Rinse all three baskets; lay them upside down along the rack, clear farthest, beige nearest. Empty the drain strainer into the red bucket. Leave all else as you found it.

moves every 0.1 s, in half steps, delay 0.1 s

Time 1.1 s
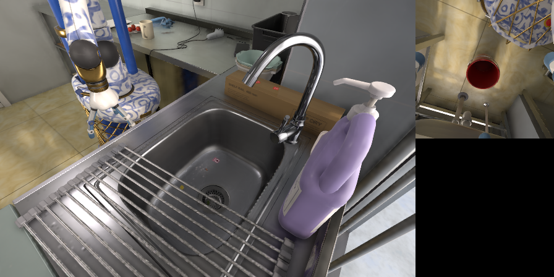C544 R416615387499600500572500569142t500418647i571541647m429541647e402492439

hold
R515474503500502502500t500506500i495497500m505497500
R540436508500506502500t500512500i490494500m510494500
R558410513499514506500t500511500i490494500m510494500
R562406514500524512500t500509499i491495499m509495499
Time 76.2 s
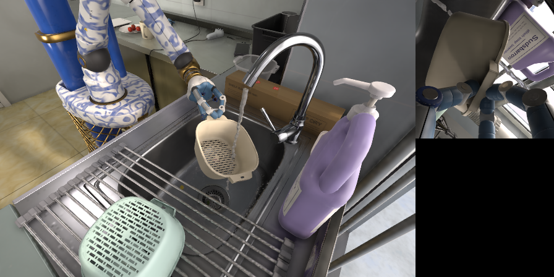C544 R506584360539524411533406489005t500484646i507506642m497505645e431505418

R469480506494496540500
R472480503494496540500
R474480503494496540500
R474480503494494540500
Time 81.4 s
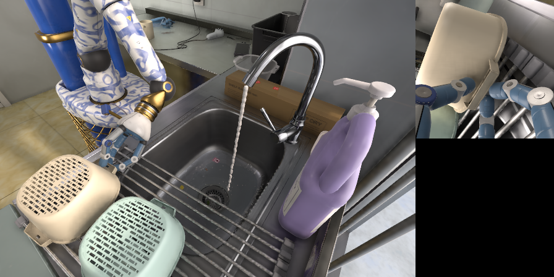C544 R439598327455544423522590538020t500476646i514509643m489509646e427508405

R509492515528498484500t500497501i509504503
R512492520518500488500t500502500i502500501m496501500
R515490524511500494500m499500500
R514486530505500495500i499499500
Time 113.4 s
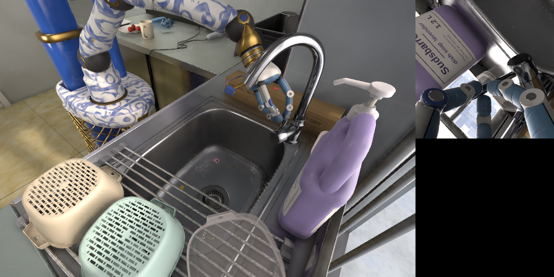C544 R546575351542565437554538575008t500488647i510506647m489505647e444518408

R431546489516494509500m501501500
R424566468523494512500
R424572464525494511500
R428580465527494513500m500501500
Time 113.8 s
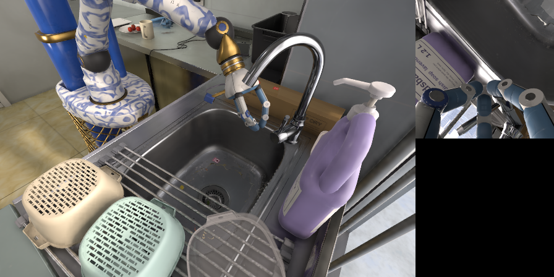C544 R532585349540574446549532581007t500489647i510505647m490505647e434512406

R436584466525496515500
R445588468526496517500
R455594470526496519500e492552428
R464600472527496521500
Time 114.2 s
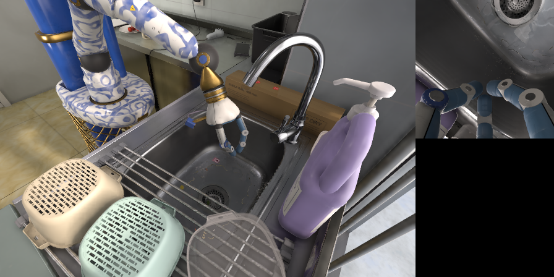C544 R520601343534585460545522587007t500489647i510505647m490506647e428515394

R470604473527498521500
R473608477527498523500
R473610479525498524500
R475608478525498524500
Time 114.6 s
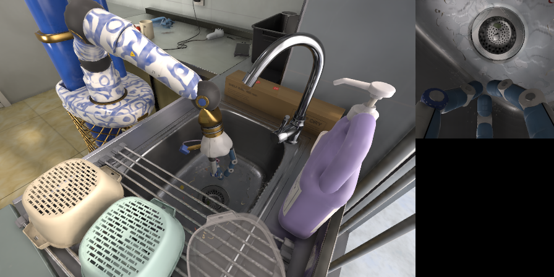C544 R512626338519596481540510591007t500489647i510505647m490506647e431531381

R477600478523498522500
R485566487515498513500
hold
hold
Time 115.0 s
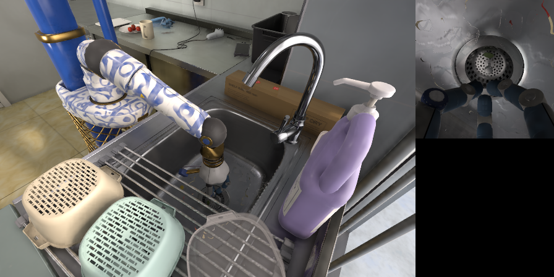C544 R508643335506600495538503593007t500489647i510505647m490506647e437550374

hold
hold
R500500500
R498520500500504500500t500495500i504503500m496502500
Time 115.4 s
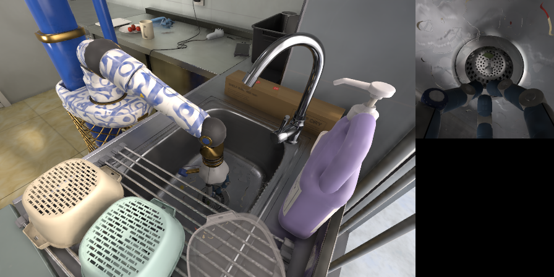C544 R508643335507600494538503593007t500489647i510505647m490506647e437550374

R496556503502514500500t500493500i506504500m494503500
R495570505502516500500
R496556503500510500500i503502500
R498536502
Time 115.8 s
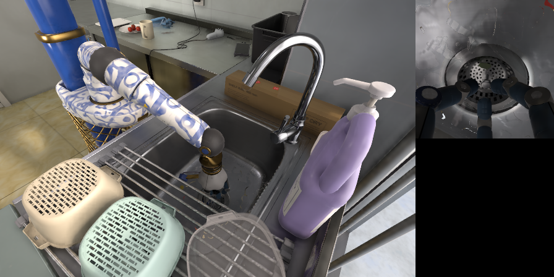C544 R507654336506600495545502589019t500482647i515509647m485508647e438554373

R500524500
R500514500
hold
hold
